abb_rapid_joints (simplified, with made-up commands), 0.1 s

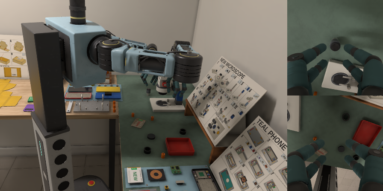R joints 94 61 -97 115 -90 86 -22, 433 -238 1022, -1 0 -100, -25 -97 0, 38, tips 19 -27 131, 19 27 131, -19 27 131, -19 -27 131. L joints 69 19 -79 58 -109 82 24, 577 130 895, 1 0 -100, 97 -25 0, 32, tips 18 24 131, 19 -24 131, -19 -24 131, -19 24 131. Torso joints 769. Base. Camera -352 -959 1530, 56 69 -46, 79 -60 7
T_ROB_R: MoveAbsJ [93.7,61.4,-96.6,114.6,-89.6,86.4,-22.3], v10, fine, tool0;
T_ROB_R: g_MoveTo 38.2;
T_ROB_R: Set_thumb [18.6,-27.2,130.9];
T_ROB_R: Set_index [18.6,27.2,131.1];
T_ROB_R: Set_middle [-18.6,27.1,130.9];
T_ROB_R: Set_ring [-18.6,-26.8,131.3];
T_ROB_L: MoveAbsJ [68.9,18.9,-79.3,58.3,-109.2,82.2,24.2], v10, fine, tool0;
T_ROB_L: g_MoveTo 31.7;
T_ROB_L: Set_thumb [18.2,23.9,131.4];
T_ROB_L: Set_index [18.6,-24.0,131.2];
T_ROB_L: Set_middle [-18.6,-23.8,131.2];
T_ROB_L: Set_ring [-18.6,24.1,131.2];
Set_torso [768.9];
Set_base [0.0,0.0,0.0];

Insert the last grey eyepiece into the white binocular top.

T_ROB_R: g_MoveTo 37.6;
T_ROB_R: Set_middle [-18.6,27.0,130.9];
T_ROB_L: MoveAbsJ [67.4,17.2,-80.0,54.8,-109.8,79.7,22.8], v150, fine, tool0;
T_ROB_L: Set_index [18.6,-24.1,131.2];
T_ROB_L: Set_middle [-18.6,-23.9,131.1];
